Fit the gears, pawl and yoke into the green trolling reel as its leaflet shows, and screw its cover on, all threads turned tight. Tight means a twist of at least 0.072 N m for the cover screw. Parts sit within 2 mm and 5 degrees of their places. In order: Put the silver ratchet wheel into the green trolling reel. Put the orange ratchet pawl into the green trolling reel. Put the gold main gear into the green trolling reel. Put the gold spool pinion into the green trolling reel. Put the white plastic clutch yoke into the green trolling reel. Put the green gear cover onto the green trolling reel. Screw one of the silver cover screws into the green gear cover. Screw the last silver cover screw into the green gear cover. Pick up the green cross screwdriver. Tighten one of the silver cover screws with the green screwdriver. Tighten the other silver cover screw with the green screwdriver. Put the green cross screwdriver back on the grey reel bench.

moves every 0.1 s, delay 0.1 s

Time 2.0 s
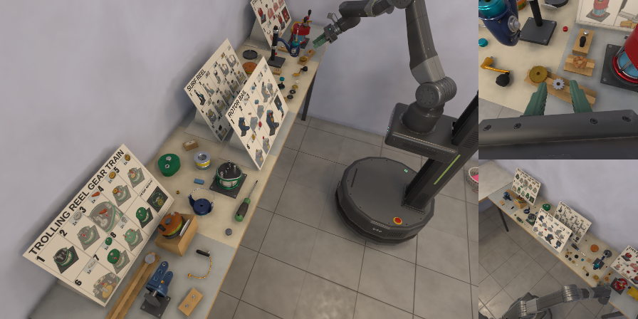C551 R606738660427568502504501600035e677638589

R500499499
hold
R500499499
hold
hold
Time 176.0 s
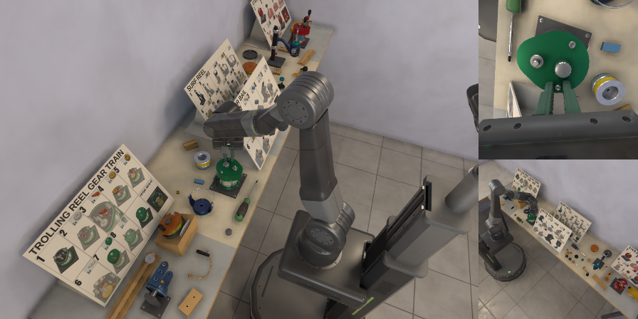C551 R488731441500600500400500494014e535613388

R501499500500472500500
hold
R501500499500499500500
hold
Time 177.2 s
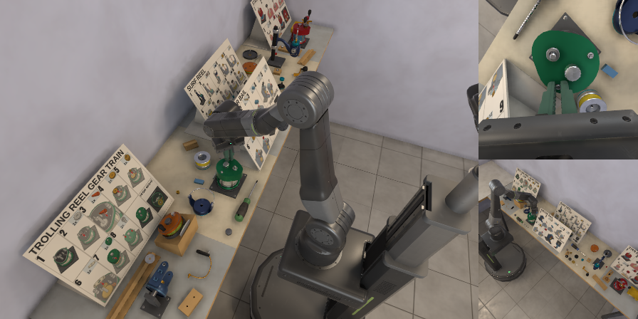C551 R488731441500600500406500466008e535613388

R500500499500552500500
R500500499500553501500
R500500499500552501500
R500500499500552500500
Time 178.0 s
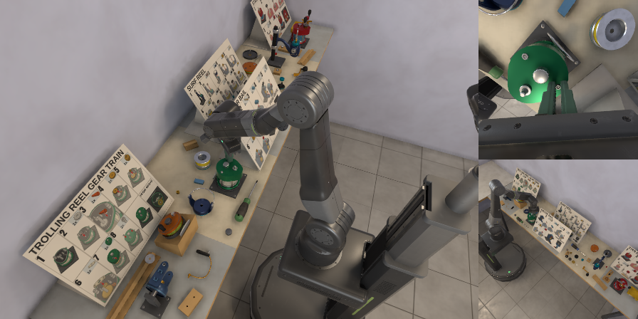C551 R488731441500600500455500589008e535613388

R500500499500500501500
hold
R500500499500500500500
hold
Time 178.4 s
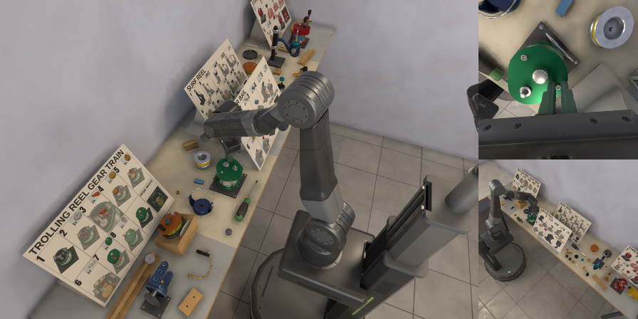C551 R488731441500600500456500590008e535613388

R500500499500500500510
R500500499500500500506
hold
hold
R501499500500499500500
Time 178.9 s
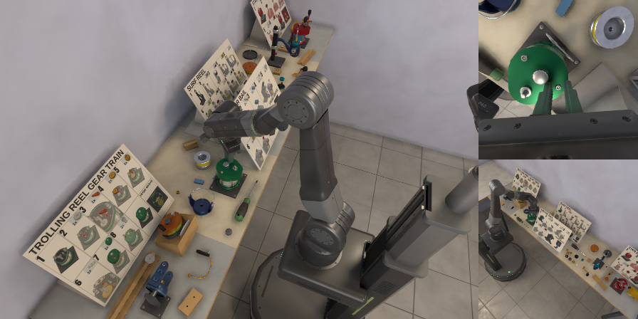C551 R488731441500600500456500590018e535613388

R501499500500493500500
R500499500500484501500
R500500499500470501500
R501500499500458500500
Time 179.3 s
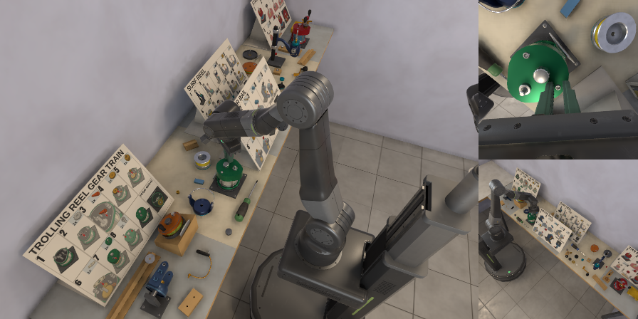C551 R488731441500600500446500584014e535613388

R501499499500453500500
R501499499500452500500
R501499500500452500500
R500500500500452500500
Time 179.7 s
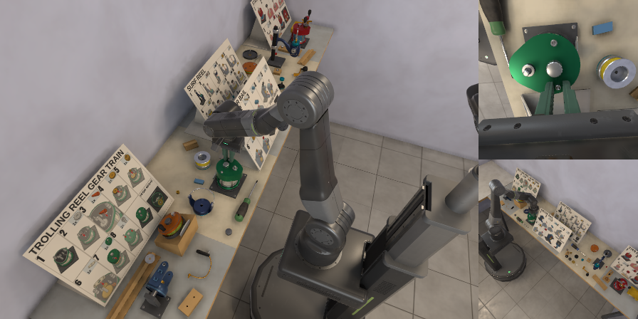C551 R488731441500600500405500530014e535613388

R500500499500453500500
R501499499500456500500
R501499499500473500500
R501499500500491500500
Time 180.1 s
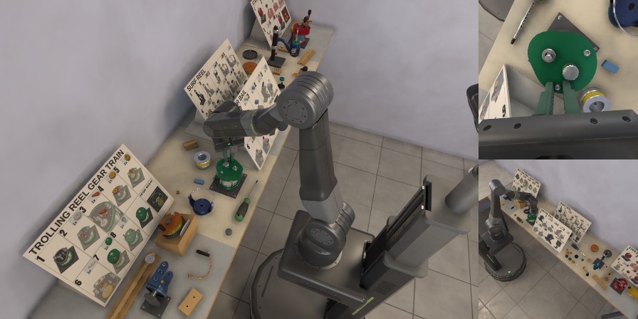C551 R488731441500600499408500460014e535613388

hold
hold
R500500499501500500486
hold
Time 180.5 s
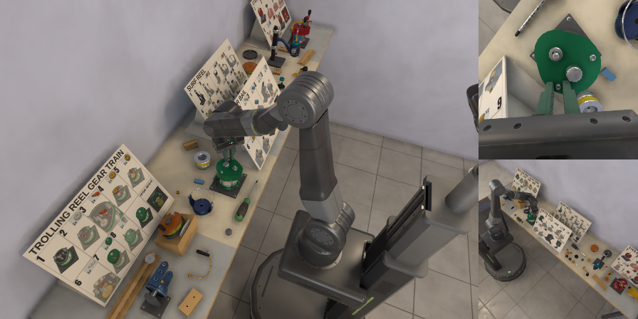C551 R488731441500600499412500453014e535613388

hold
hold
hold
hold
R500499499500504500500
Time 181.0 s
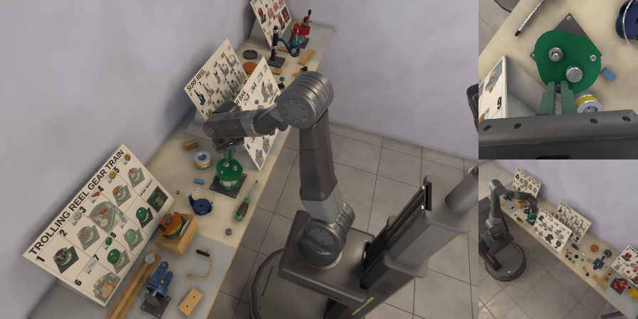C551 R488731441500600500412500452008e535613388

R500499499500523501500
R500499499500542501500
R500499499500550500500
R500499499500552500500
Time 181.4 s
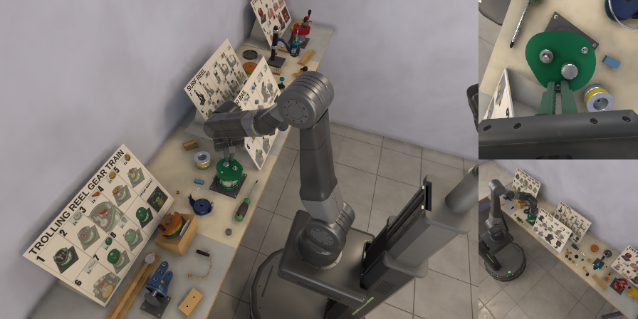C551 R488731441500600500401500485008e535613388

R500499499500552501500
R500499499500552501500
R500499499500552500500
R500499499500549500500
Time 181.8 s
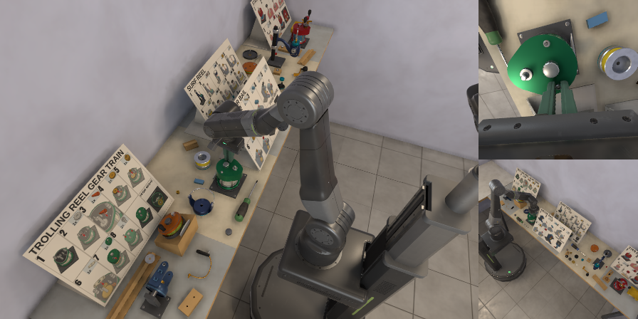C551 R488731441500600500420500561008e535613388

R500499499500530501500
R500499499500510501500
hold
hold
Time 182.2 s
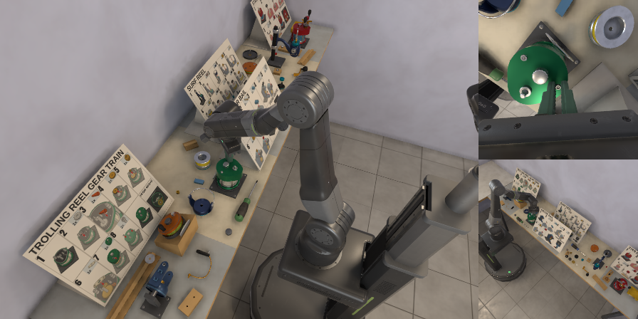C551 R488731441500600500457500590008e535613388

R500499499500499500510
R500499499500500500506
hold
hold
hold
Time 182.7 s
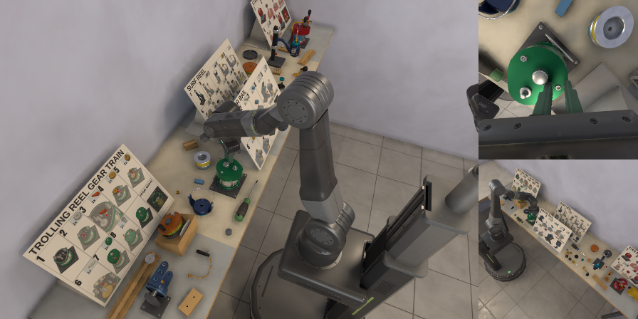C551 R488731441500600500457500590014e535613388

hold
R501500500500498500500
R501500500500492500500
R500499499500484500500
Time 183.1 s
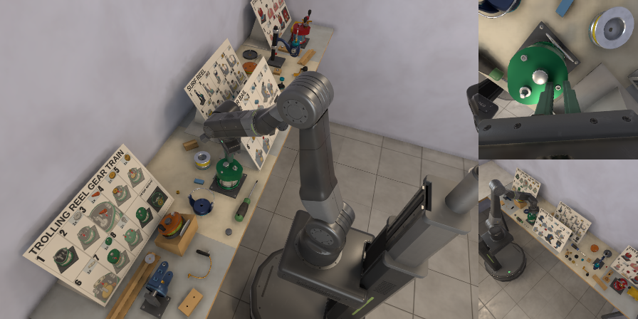C551 R488731441500600500454500589014e535613388

R500499499500471500500
R501499499500459500500
R501500499500453500500
R501500500500452500500
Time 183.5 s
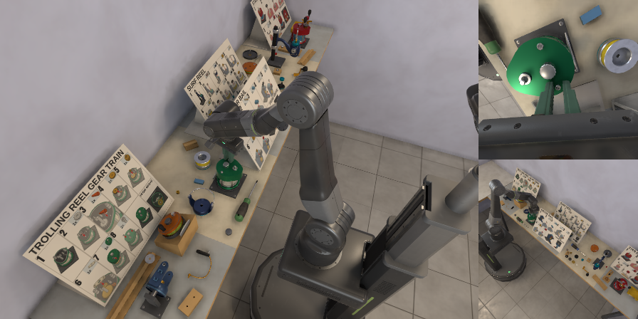C551 R488731441500600500417500556014e535613388

R501499500500452500500
R501499499500452500500
R500499499500452500500
R500499499500456500500
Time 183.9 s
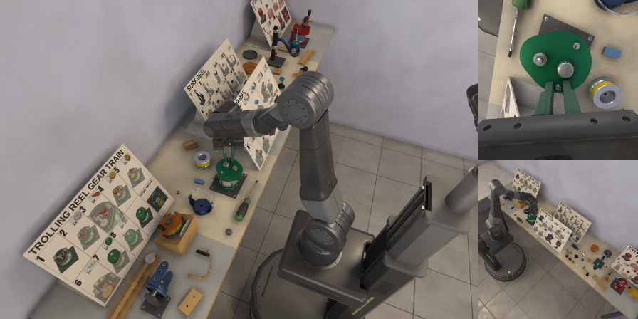C551 R488731441500600500401500485014e535613388

R501500499500473500500
R501500499500491500500
hold
hold
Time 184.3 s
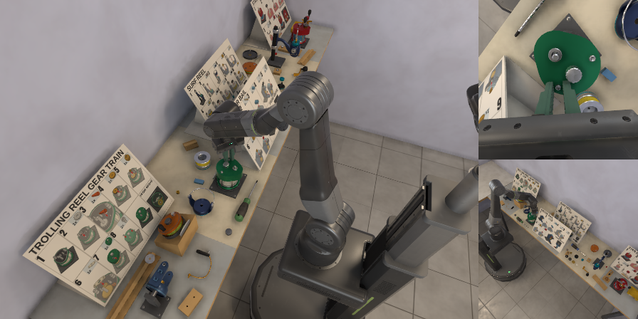C551 R488731441500600500412500453014e535613388

R500499500500500500486
hold
hold
hold
hold
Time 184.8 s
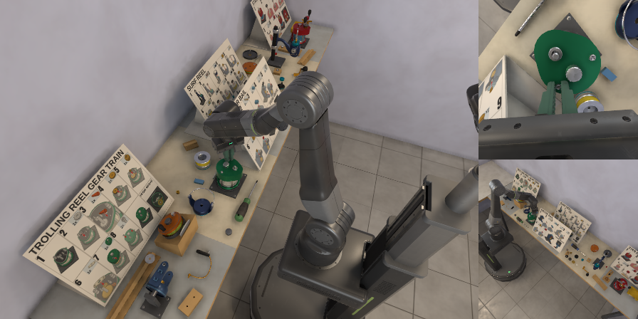C551 R488731441500600500412500453008e535613388

hold
R501500499500512500500
R501500499500534500500
R500500499500548500500
R500500499500551500500
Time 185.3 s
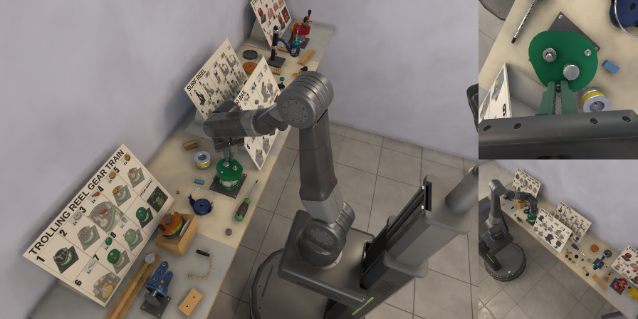C551 R488731441500600500403500476008e535613388

R500500499500551501500
R500500499500552501500
R500500499500552500500
R500500499500552500500
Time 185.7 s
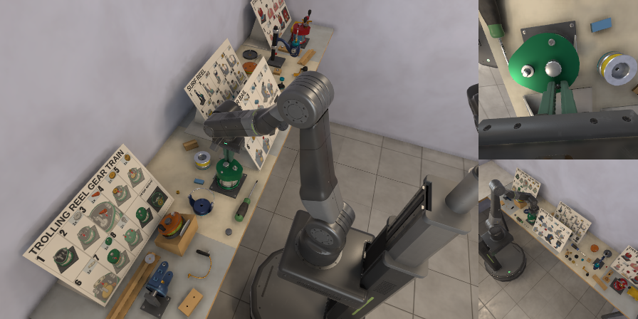C551 R488731441500600500415500552008e535613388

R500500499500540500500
R500500499500519500500
hold
hold
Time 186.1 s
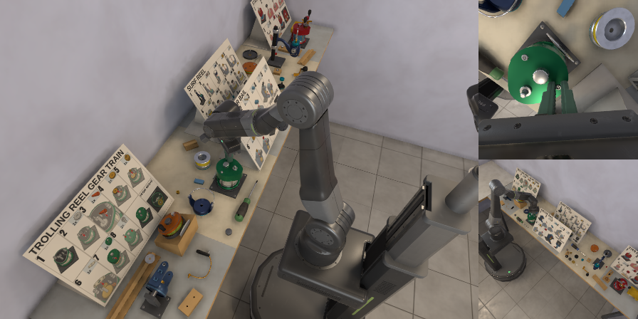C551 R488731441500600500456501590008e535613388

R501500500500500500510
R501500500500500500506
hold
hold
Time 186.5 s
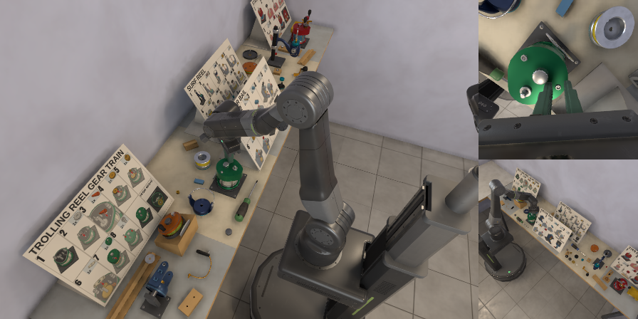C551 R488731441500600500456501590018e535613388

R500498499
R500490499
R501481499500499500500
R502475499500494498500
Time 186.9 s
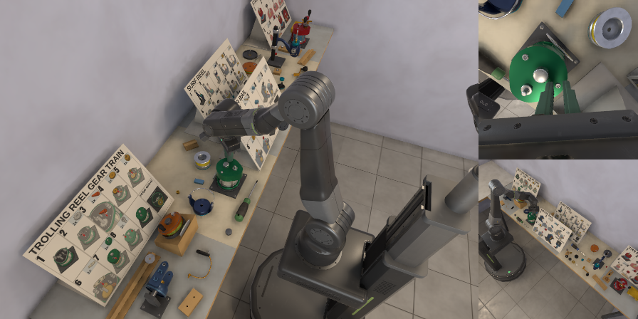C551 R488728441500600500456501590014e536613387

R503475499500488495500
R505484499500481492500
R507493500500475490500
R507498501499473489500
